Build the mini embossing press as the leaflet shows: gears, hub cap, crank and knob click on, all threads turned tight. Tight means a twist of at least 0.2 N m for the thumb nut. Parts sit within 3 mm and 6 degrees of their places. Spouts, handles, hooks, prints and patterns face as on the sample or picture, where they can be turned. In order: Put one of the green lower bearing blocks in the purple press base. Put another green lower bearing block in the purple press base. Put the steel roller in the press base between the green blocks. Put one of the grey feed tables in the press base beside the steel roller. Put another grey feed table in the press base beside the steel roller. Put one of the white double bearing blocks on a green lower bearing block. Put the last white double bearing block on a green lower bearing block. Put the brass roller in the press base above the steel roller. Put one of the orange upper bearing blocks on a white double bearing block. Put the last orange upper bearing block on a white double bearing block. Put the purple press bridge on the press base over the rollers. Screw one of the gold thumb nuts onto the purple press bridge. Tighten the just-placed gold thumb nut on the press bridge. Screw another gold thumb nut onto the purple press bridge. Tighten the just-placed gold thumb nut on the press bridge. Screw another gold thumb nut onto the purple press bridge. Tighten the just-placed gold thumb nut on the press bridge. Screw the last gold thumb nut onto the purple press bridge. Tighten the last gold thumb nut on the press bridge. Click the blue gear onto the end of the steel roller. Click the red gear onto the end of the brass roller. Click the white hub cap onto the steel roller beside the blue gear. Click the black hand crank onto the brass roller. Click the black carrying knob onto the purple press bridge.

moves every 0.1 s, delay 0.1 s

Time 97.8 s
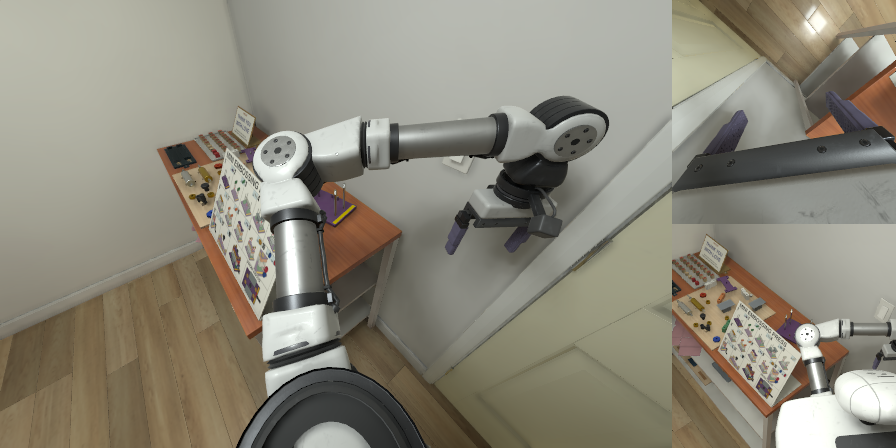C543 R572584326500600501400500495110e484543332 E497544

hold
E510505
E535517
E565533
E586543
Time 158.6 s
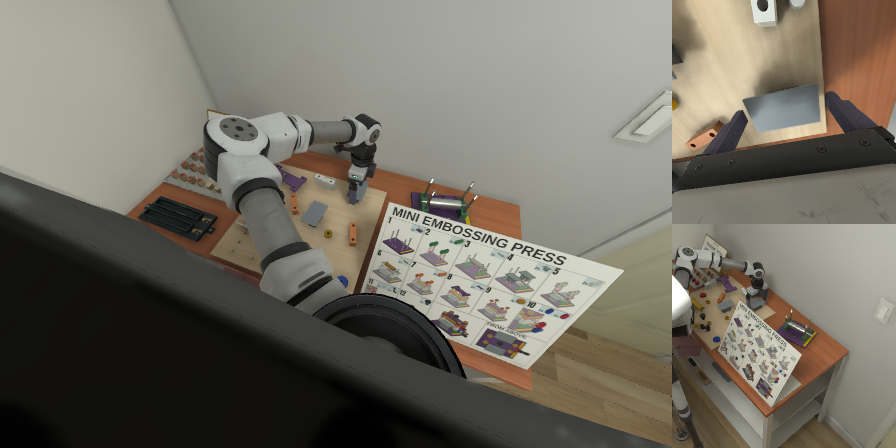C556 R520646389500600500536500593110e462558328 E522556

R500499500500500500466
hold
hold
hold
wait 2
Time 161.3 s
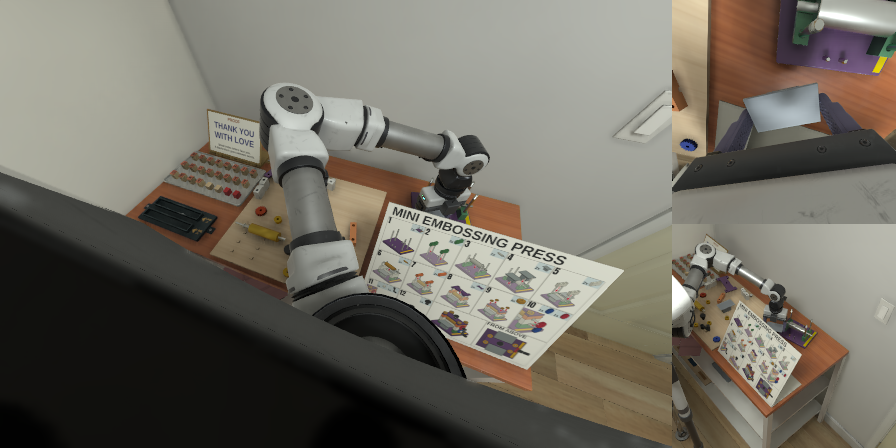C556 R571634349500600500598500520089e484550336 E522556

R538503512500518499500
R534505523500516500500
R527505530501513500500
R518504527501509500500
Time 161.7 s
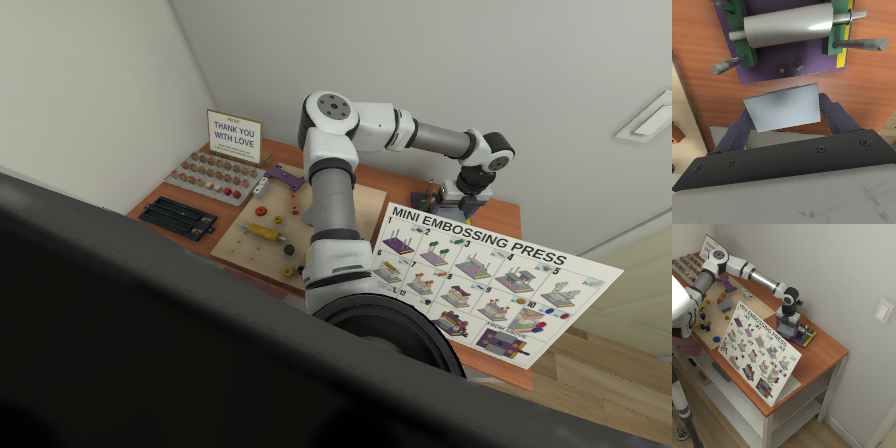C556 R586636355500600500600499495089e498555340 E522556

R510502519501505499500
R504501510500502499500
R501500504500501500500
hold
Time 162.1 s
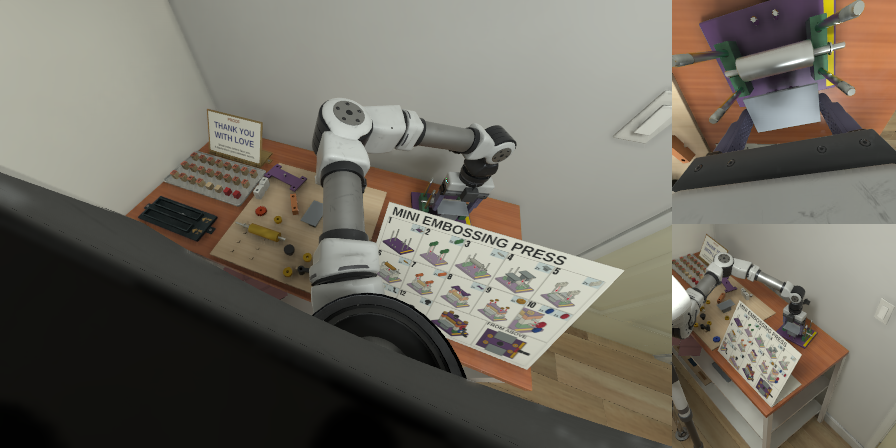C556 R590637362501600500599499488089e504558341 E522556

R500499501
hold
hold
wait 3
R500504500500500501500
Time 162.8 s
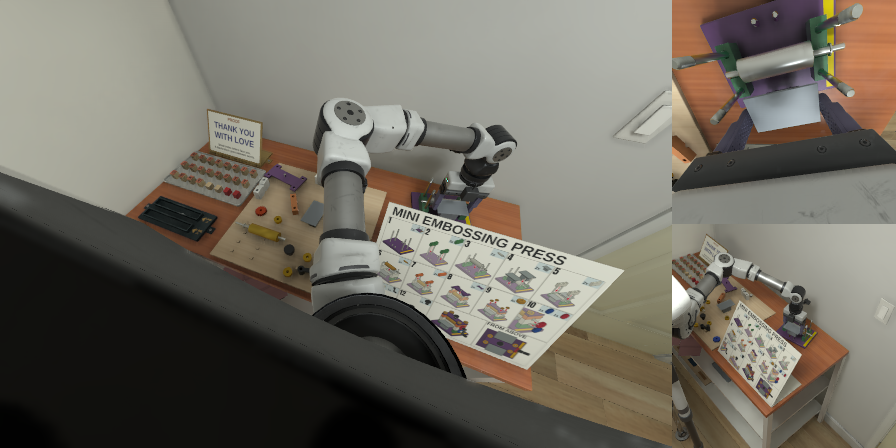C556 R590637362501600500599499488089e505558341 E522556

R500507499
R500508499
R500505500
R500505500
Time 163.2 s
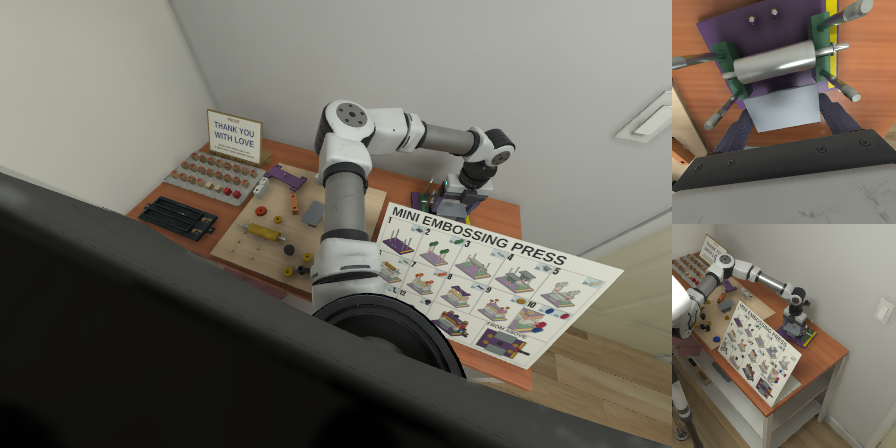C556 R590639362500600500599500488089e505559341 E522556

R500506500
R500508500
R500508500
R500508500501500500500
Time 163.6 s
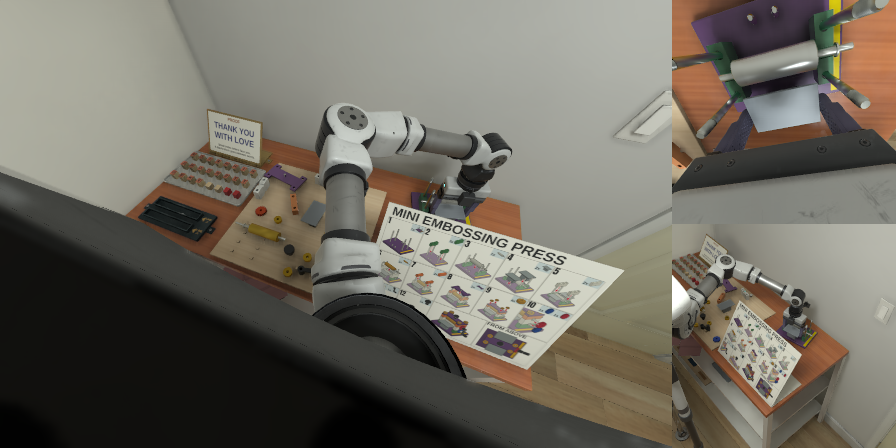C556 R590642362500600500599500488089e506560342 E522556

R500507500
R500505499
hold
hold
